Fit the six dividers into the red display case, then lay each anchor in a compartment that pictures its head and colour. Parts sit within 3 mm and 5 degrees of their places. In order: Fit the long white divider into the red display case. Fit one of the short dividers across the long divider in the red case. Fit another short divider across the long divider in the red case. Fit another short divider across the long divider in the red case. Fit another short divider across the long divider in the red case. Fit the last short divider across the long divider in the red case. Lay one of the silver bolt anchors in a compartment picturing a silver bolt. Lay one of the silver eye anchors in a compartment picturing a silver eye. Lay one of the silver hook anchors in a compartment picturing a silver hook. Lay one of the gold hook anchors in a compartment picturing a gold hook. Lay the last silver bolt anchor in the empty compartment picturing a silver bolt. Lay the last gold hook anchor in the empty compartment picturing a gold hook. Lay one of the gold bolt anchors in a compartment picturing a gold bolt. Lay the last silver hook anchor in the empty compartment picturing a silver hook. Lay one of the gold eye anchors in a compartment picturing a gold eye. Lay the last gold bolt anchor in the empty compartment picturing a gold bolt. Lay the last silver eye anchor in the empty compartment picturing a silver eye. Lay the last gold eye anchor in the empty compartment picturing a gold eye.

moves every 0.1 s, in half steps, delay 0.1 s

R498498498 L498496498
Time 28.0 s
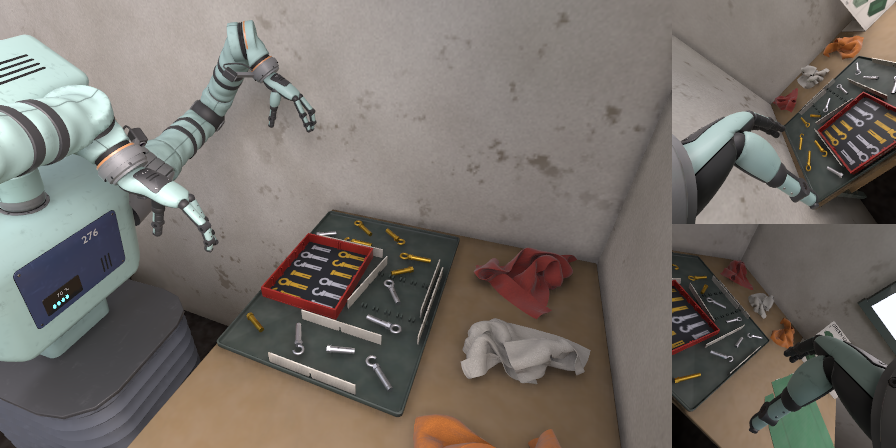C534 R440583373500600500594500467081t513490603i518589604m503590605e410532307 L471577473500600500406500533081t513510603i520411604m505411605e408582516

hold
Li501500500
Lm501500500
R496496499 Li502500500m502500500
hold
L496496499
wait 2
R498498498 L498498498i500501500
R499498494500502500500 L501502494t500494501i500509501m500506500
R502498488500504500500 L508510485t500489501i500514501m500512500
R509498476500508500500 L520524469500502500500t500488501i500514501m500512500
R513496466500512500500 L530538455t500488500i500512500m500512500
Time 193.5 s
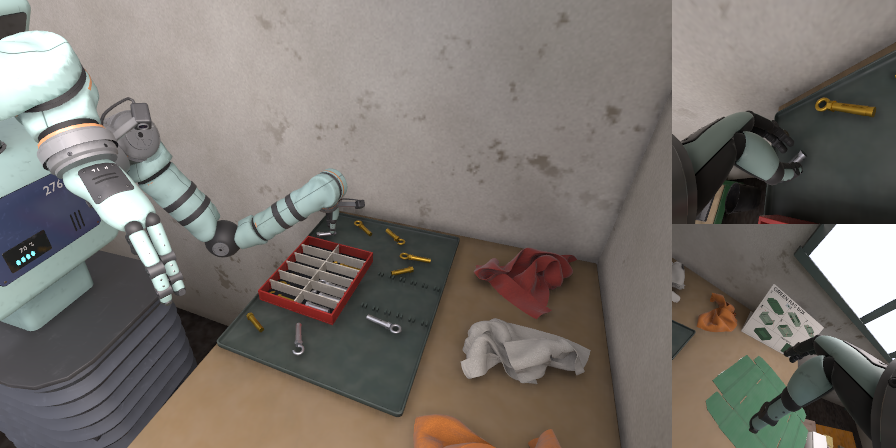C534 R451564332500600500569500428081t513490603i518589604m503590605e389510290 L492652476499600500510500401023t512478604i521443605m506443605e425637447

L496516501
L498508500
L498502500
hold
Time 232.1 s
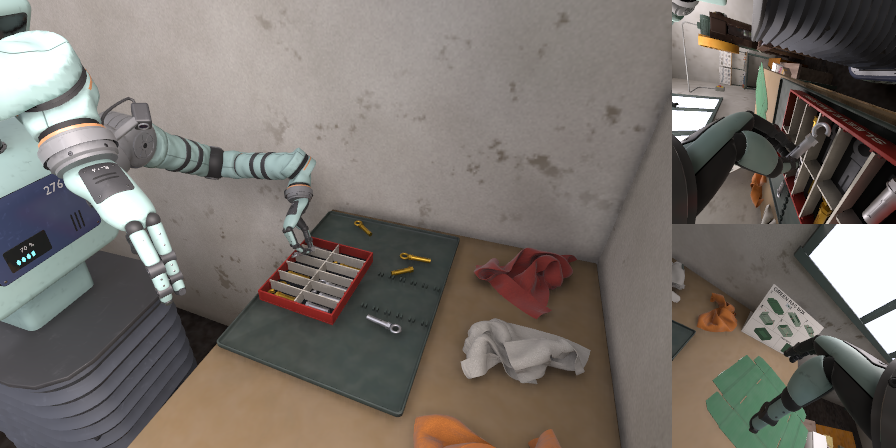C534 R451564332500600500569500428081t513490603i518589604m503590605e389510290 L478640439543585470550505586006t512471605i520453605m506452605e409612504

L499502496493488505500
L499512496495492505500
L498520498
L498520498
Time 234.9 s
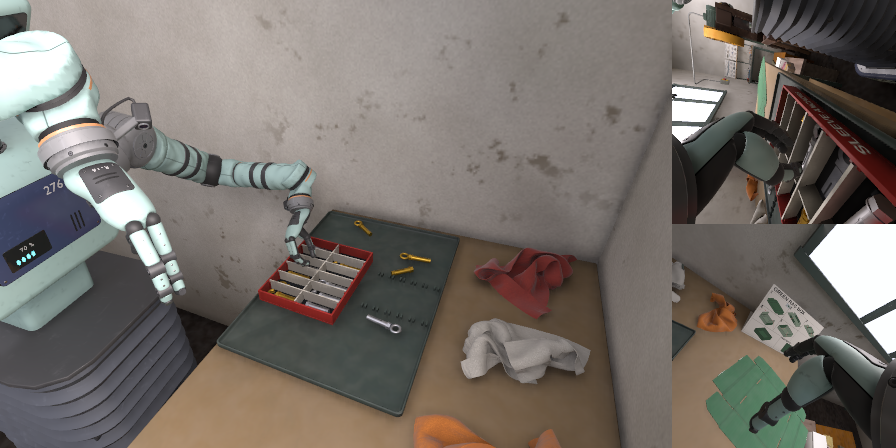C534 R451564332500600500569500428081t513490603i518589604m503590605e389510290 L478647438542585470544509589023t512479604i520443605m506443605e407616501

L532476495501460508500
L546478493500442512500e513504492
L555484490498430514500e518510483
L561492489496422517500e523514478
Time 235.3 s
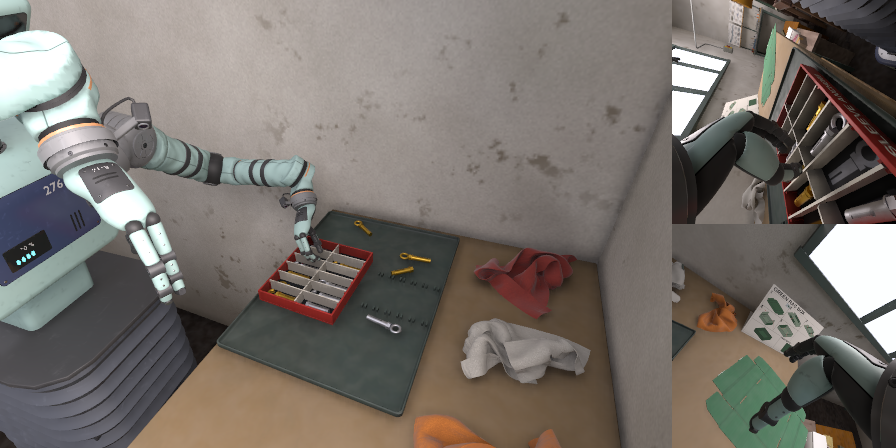C534 R451564332500600500569500428081t513490603i518589604m503590605e389510290 L486643438543589485511511599023t512479604i520443605m506443605e410616500

L563494491494420515500e528520470
L563494491492420513500e532528459
L563494491490420512500e535536446
L564496493487420510500e537540434
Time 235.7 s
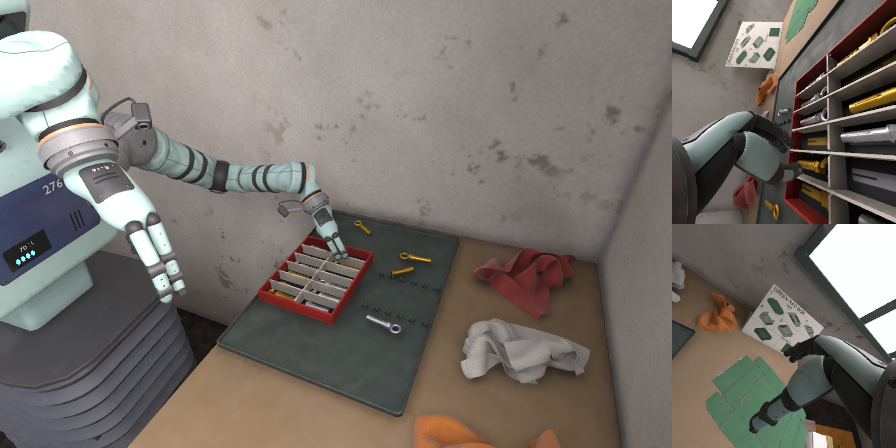C534 R451564332500600500569500428081t513490603i518589604m503590605e389510290 L501643436534594504452514587023t512479604i520443605m506443605e417622491

L564496493485420508500e539540421
L563494491485418506500
L564494493484418502500
L562496493486420500500
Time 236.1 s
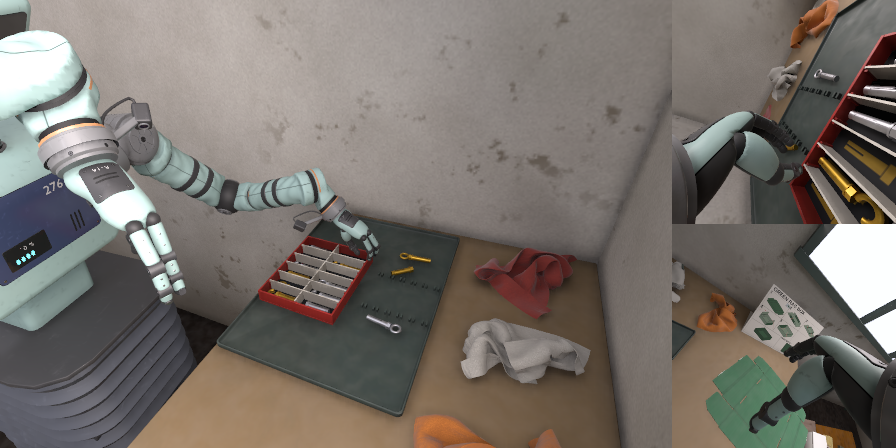C534 R451564332500600500569500428081t513490603i518589604m503590605e389510290 L515643435523597510411517542023t512479604i520443605m506443605e426629473

L562496493486420498500
L562498493485420496500
L558504494487424494500
L549510493489432492500
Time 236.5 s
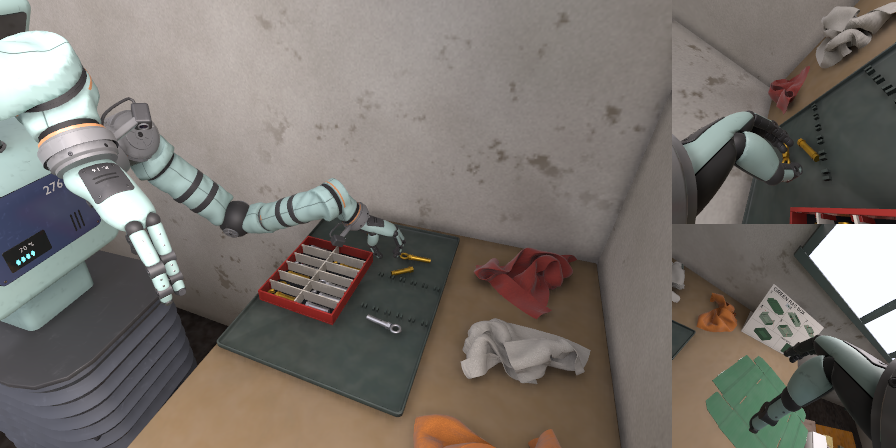C534 R451564332500600500569500428081t513490603i518589604m503590605e389510290 L529643434517598509403518482023t512479604i520443605m506443605e436630451

L534514495493452493500
L520514497497472494500
L508508499499486496500
hold
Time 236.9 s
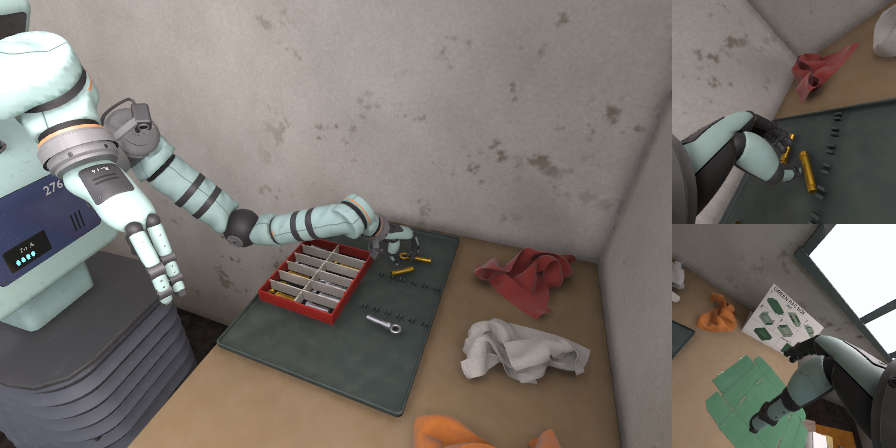C534 R451564332500600500569500428081t513490603i518589604m503590605e389510290 L536647434518598509415520452023t512479604i520443605m506443605e440627443

hold
hold
L497506496502502502500
L497514494502504502500
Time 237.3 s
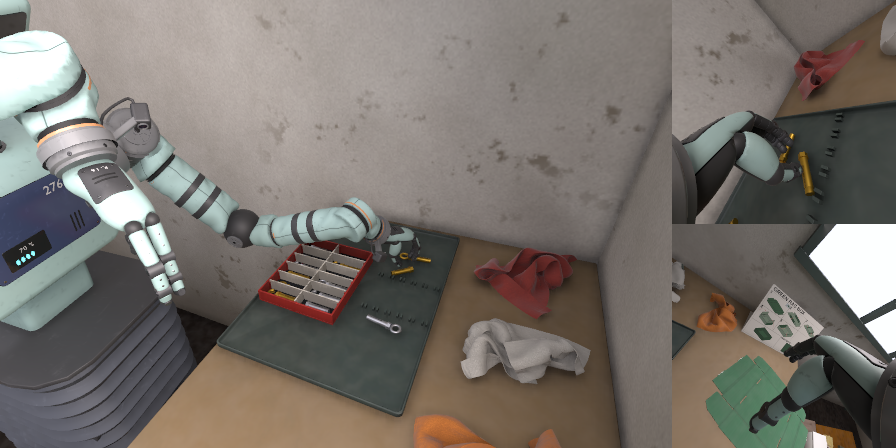C534 R451564332500600500569500428081t513490603i518589604m503590605e389510290 L536648433518598510415521452023t512479604i520443605m506443605e440627443

L497518496
L498518500
L496514501
L496508503
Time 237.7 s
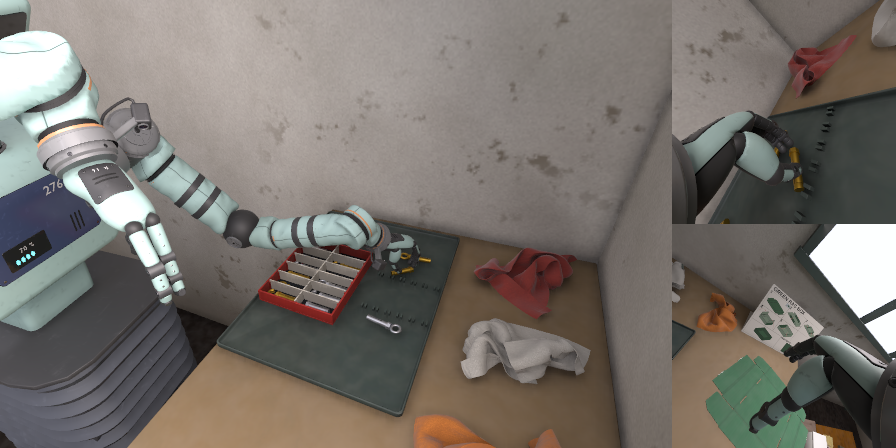C534 R451564332500600500569500428081t513490603i518589604m503590605e389510290 L536652433518598511414521453023t512479604i520443605m506443605e439628444

L495502507
L496498511
L494496515
L494496517
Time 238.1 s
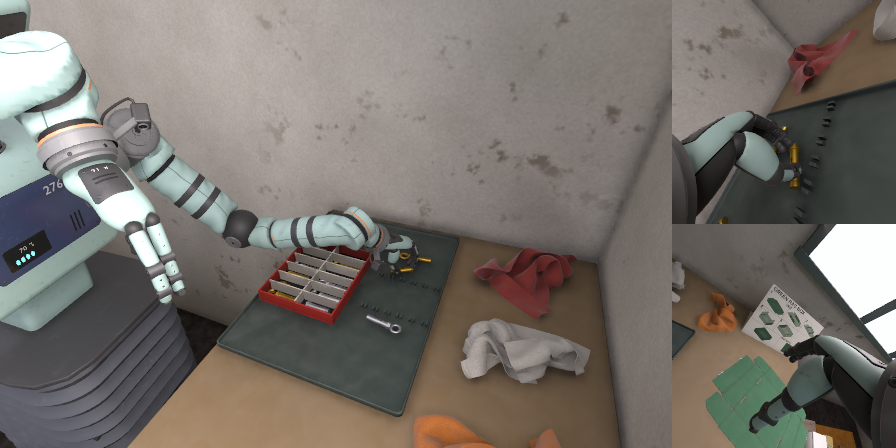C534 R451564332500600500569500428081t513490603i518589604m503590605e389510290 L535653435518598510414521453023t512479604i520443605m506443605e438628445

L494496517
L494496515
L495494509
L498490500
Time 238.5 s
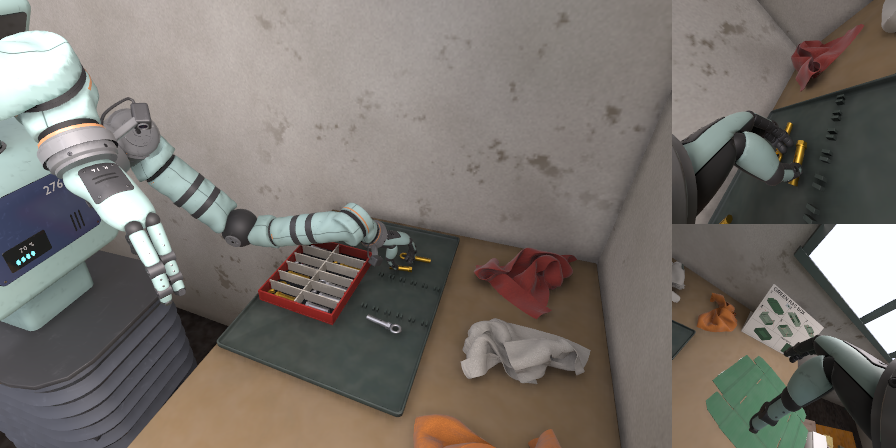C534 R451564332500600500569500428081t513490603i518589604m503590605e389510290 L535653438518598510414521453023t512479604i520443605m506443605e437629447

L497482496e507494503
L497476496
L498482498498492502500
L496490501497480505500
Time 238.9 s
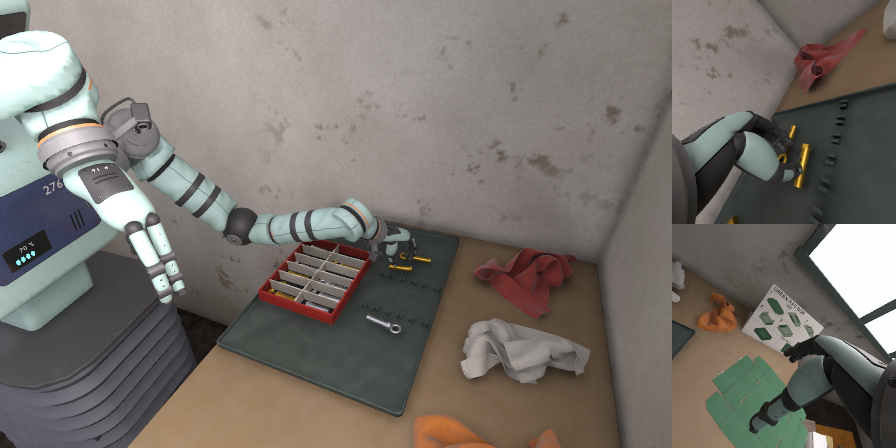C534 R451564332500600500569500428081t513490603i518589604m503590605e389510290 L535649438517598510415520451023t512479604i520443605m506443605e438628446

L492496501495462507500
L490496501492444511500
L488496502488432512500
L486496502485428510500
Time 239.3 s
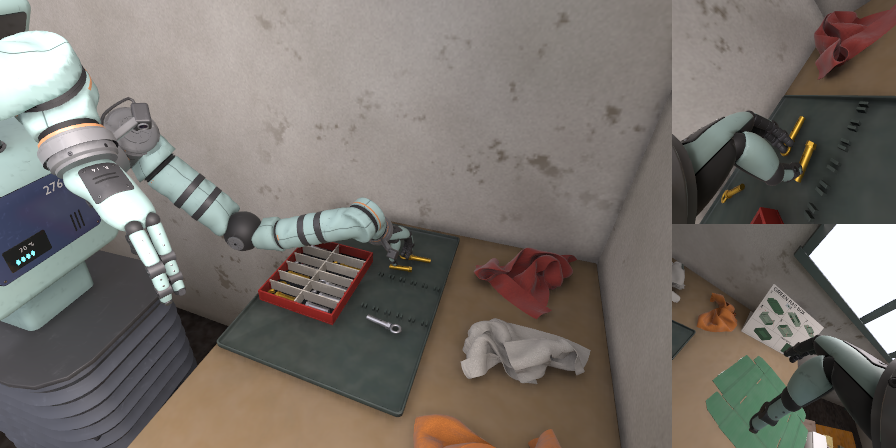C534 R451564332500600500569500428081t513490603i518589604m503590605e389510290 L533649438506600507439509421023t512479604i520443605m506443605e444623433

L486496500487438508500
L488498500491452507500
L492498501495472505500
L496498503498488500500
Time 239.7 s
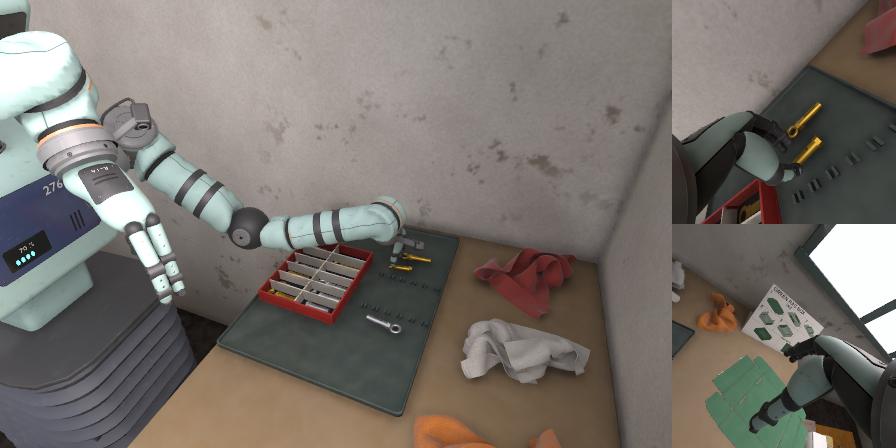C534 R451564332500600500569500428081t513490603i518589604m503590605e389510290 L531650438499600500471500404023t512479604i520443605m506443605e449614425

hold
hold
hold
L492496511500508500500
L486496528500516500500
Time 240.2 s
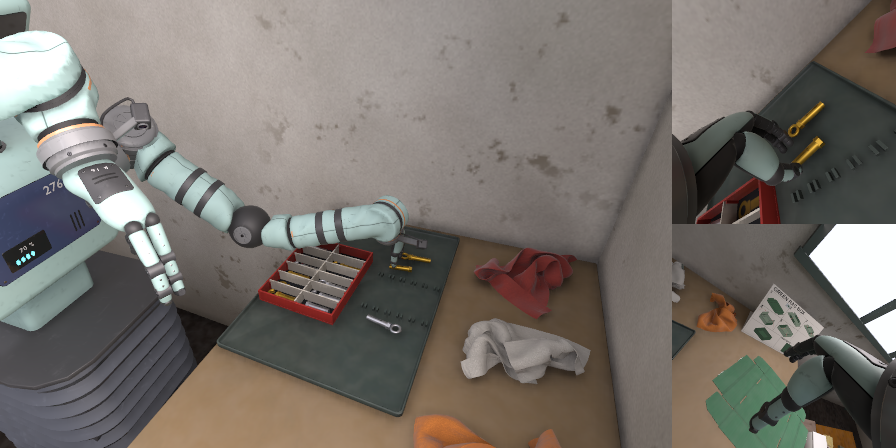C534 R451564332500600500569500428081t513490603i518589604m503590605e389510290 L531650439500600500472500404023t512479604i520443605m506443605e449615426

L478498556500532500500e469550551
L468498582500548500500e453562580
L460496599500558500500e444560597
L457496607500560500500e443548607
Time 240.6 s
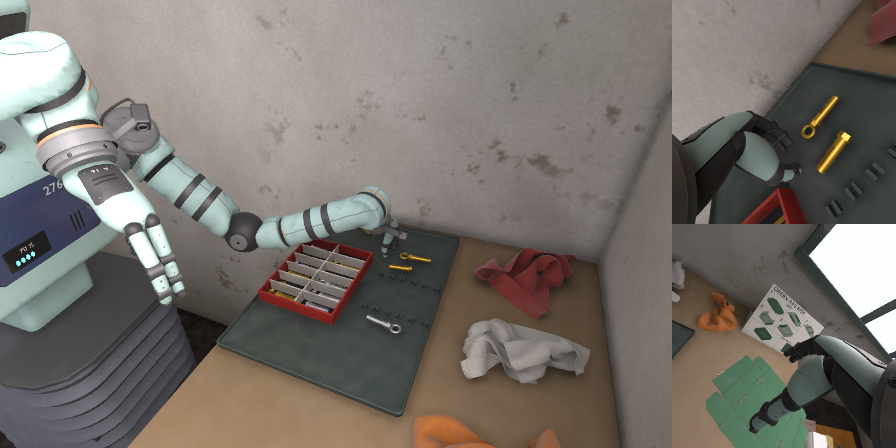C534 R451564332500600500569500428081t513490603i518589604m503590605e389510290 L526650453500600500446500416023t512479604i520443605m506443605e439628441

L461498603500558502500
L465496592500554500500
L473496565498540500500
L483496539498522500500
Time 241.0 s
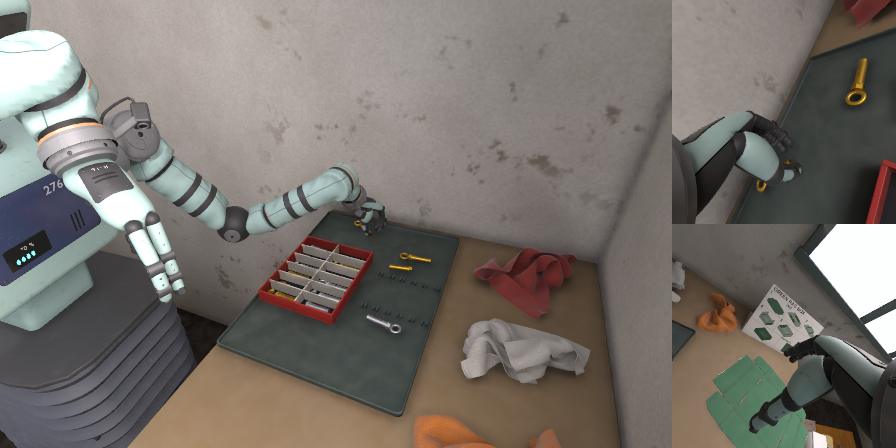C534 R451564332500600500569500428081t513490603i518589604m503590605e389510290 L517650474500600501415500448023t512479604i520443605m506443605e428633461

L492496517500508500500
hold
L496496501500500500500
hold
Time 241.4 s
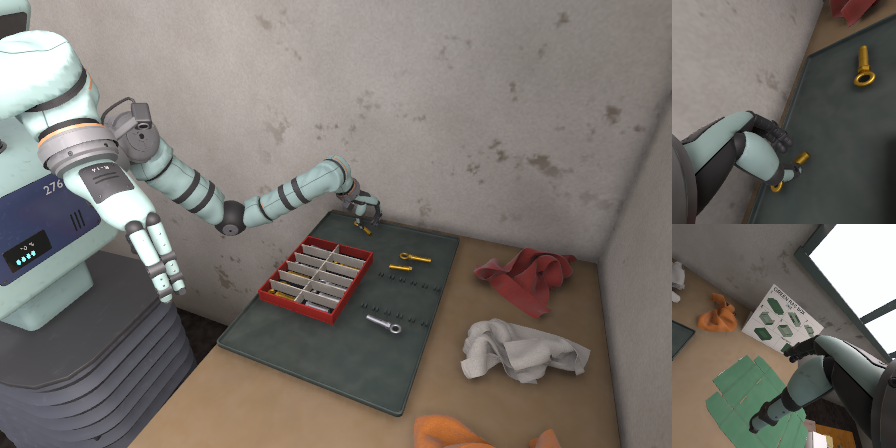C534 R451564332500600500569500428081t513490603i518589604m503590605e389510290 L516650477500600500413500451023t512479604i520443605m506443605e427633464

hold
L498502500500502500500
L498510500500504500500
L498518500
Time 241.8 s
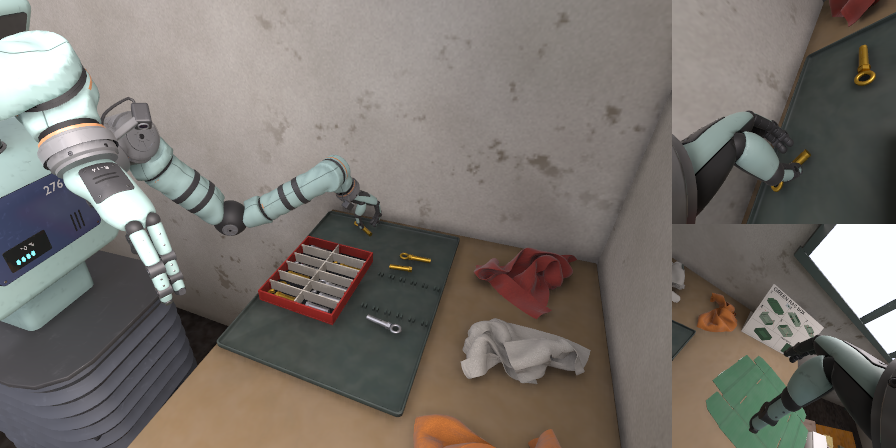C534 R451564332500600500569500428081t513490603i518589604m503590605e389510290 L516651477499600500412500452023t512479604i520443605m506443605e426633464

L498520498
L498514498
L498508498
hold
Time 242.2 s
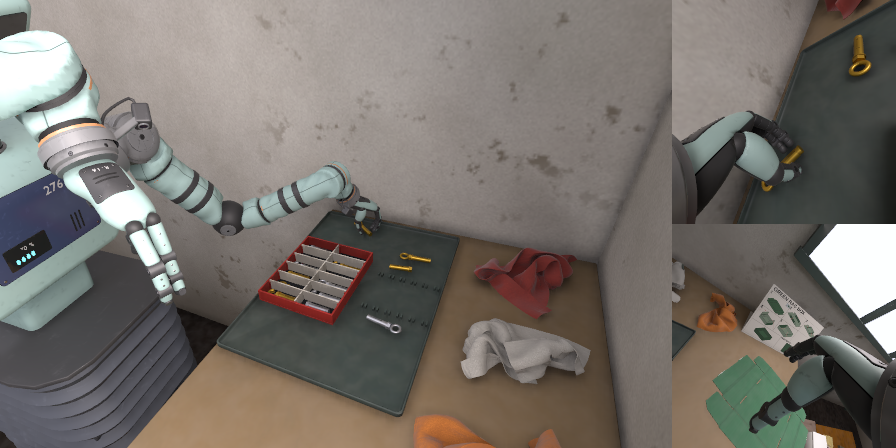C534 R451564332500600500569500428081t513490603i518589604m503590605e389510290 L516655477499600500412500453023t512479604i520443605m506443605e425633465

hold
L498498500t501498500i500502500m500503500
Lt501496500i500504500m500505500
Li500504500
Lt500496500i500505500m500505500
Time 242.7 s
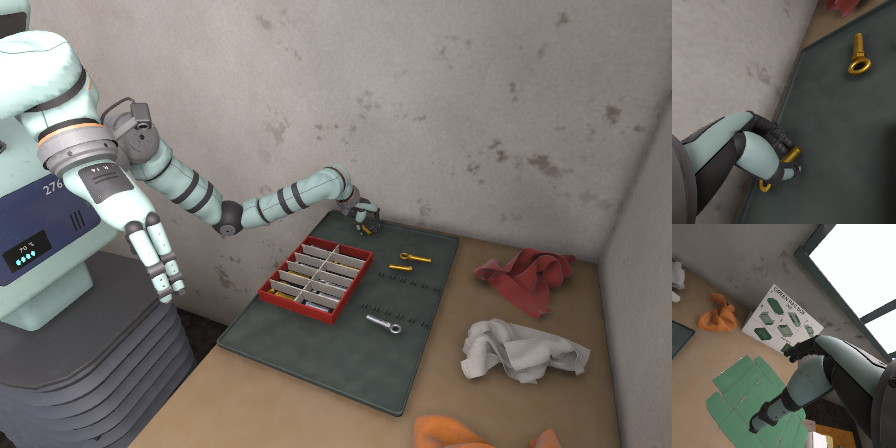C534 R451564332500600500569500428081t513490603i518589604m503590605e389510290 L516655477500600500412500453017t513476604i520446605m506447605e425633465

Li500505500m500505500
Lt500497500i500505500m500505500
Lt500497500i500505500m500505500
Lt500501500i500506500m499500500
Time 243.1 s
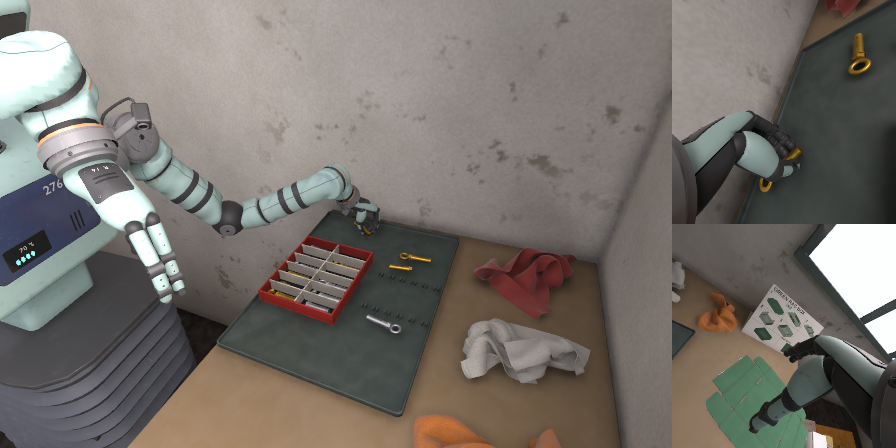C534 R451564332500600500569500428081t513490603i518589604m503590605e389510290 L516655477500600500412500453010t513474604i520451606m506452606e425633465

Li500506500
Lt500495499i499502499m499503499
Lt501486496i499504497m500507497
Lt502479493i498507496m500510496
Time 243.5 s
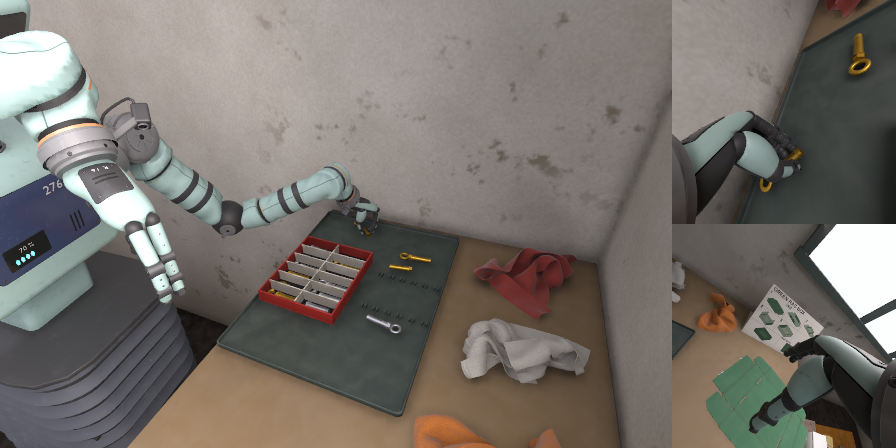C534 R451564332500600500569500428081t513490603i518589604m503590605e389510290 L516655477500600500412500453008t513474604i520453605m505453605e425633465

hold
Li498508497m499509496
hold
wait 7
L495484495496498499500
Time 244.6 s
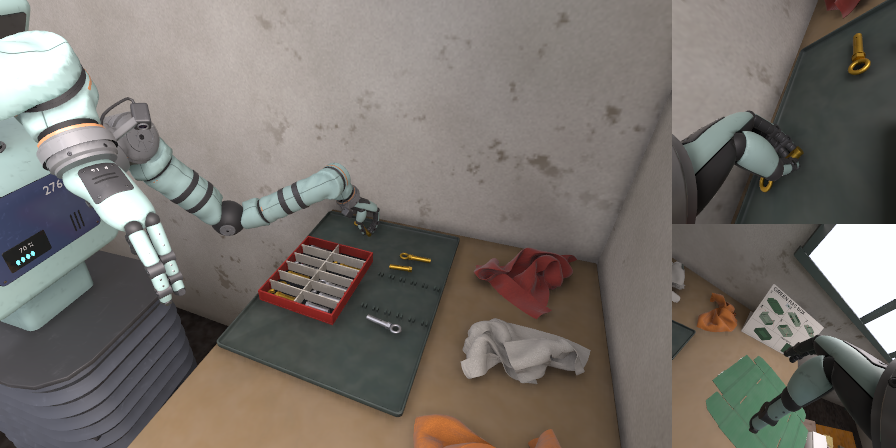C534 R451564332500600500569500428081t513490603i518589604m503590605e389510290 L516655477499600500412500453007t513472604i520453605m506453605e425633465

L494464489493494497500
L491438477491486491500
L485420466486478490500
L482428460484474488500m499510495
